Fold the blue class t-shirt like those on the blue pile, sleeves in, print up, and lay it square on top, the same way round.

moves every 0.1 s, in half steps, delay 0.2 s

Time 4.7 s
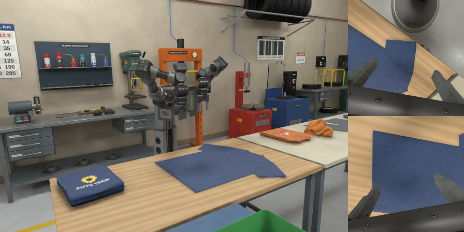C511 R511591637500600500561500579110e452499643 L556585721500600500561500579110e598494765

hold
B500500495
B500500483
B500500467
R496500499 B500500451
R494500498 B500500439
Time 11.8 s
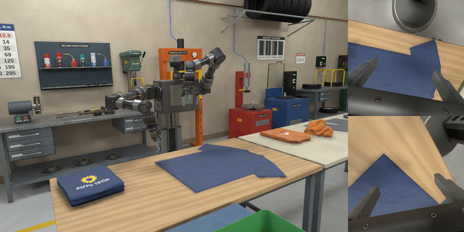C511 R471631647523596517491485598110e396551651 L530570702500600500587500549110e586479726

R503492476483468513500e547460475
R498490474485472513500e543460479
R495494476487476513500e537466484
R492490474487480513500e535468488
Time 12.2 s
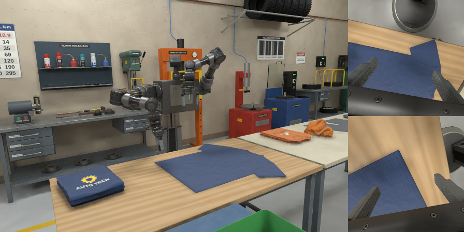C511 R472630643511599509467495594110e407543645 L530570702500600500587500549110e586479726

R493488478489482511500e525472490
R493490484492486508500e522476493
R495492488494492506500e516480495
R498498492496496504500e510490497 L500502500
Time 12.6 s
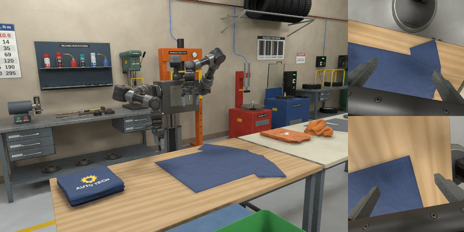C511 R471628638502600502454499589110e413537642 L530570702500600500587500549110e586479727

hold
R500498500
hold
hold
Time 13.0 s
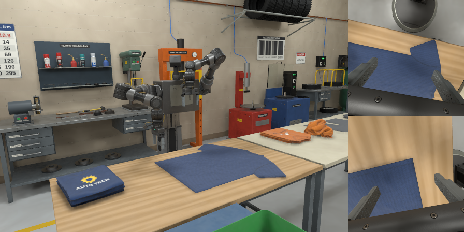C511 R470627636500600500452500588110e415534641 L530570702500600500587500548110e586479727

hold
R500502500 L506510504500492500500
R500504500500500500495 L512522507500484500495
R500508500 L517530509500480500500
R500508500500500500492 L519532509500476500492
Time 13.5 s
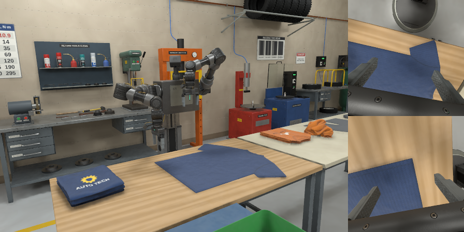C511 R470628637500600500452500588110e415534641 L530571703500600500586500552110e586479726

R500508500 L519536509500474500500
R500508500500500500496 L521538511500472500496
R500510502 L523542513500470500500
R500512502500500500496 L525544513500466500496
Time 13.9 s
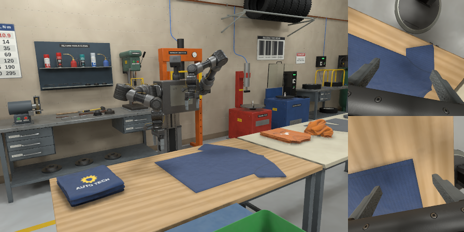C511 R470629636500600500452500588098e415535641 L534578705500600500576500565098e589484724

R500512502 L527548514500466500500
R500510500500500500495 L527548514500466500495
R498510500 L527550514500464500500
R498512500500500500496 L529552514500462500496e519530485
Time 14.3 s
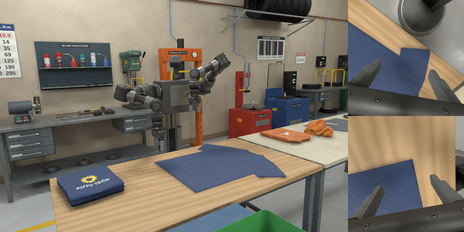C511 R470632637500600500452500588089e416536641 L539587707500600500558500581089e594490720

R498514500 L531554516500460500500
R500514500500500500495 L529552516500460500495
R500512500 L527552514500462500500
R500512500500500500496 L529554514500462500496
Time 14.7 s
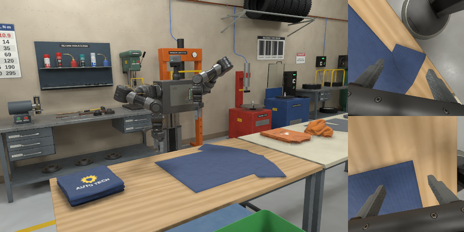C511 R470634637500600500452500588080e416538641 L545598710500600500534500594080e598496717

R500512500 L529554514500462500500
R500512502500500500496 L529552516500462500496
R500512502 L527550514500462500500
R500512502498500500496 L527548514500464500496
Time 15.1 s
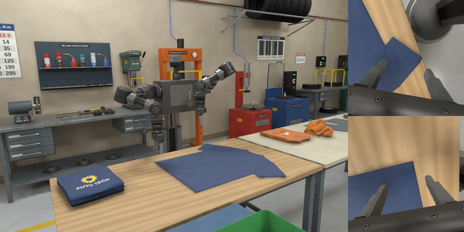C511 R470637636500600500452500588072e416539640 L551609713500600500507500600072e602506714

R500510500 L527548514500466500500e516538493
R500510500500500500497 L527546512500466498497
R498510500 L525544513500468498500
R498510500500500500497 L523542511500470500497
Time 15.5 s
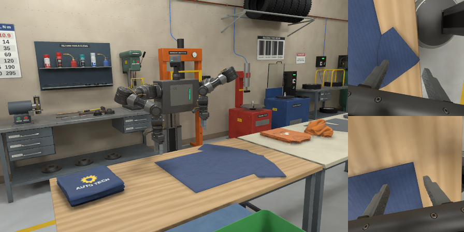C511 R470639637500600500452500588065e417541640 L556619716500600500482500598065e607514712

R500508500 L521538511498472500500
R500508500 L519534509498474500500
R500508500 L517530509500478500500
L512526507500482500500
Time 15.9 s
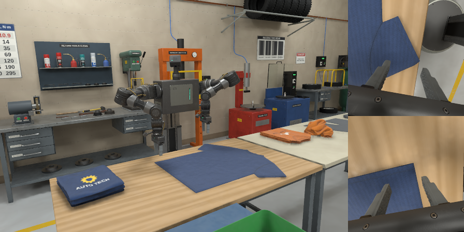C511 R470641637500600500452500588062e417542640 L561628718500600500461500592062e610523711

R500502500 L508514506500488500500
R500502500500500498497 L504506502500496500497
R500500502
R500500502500500500500
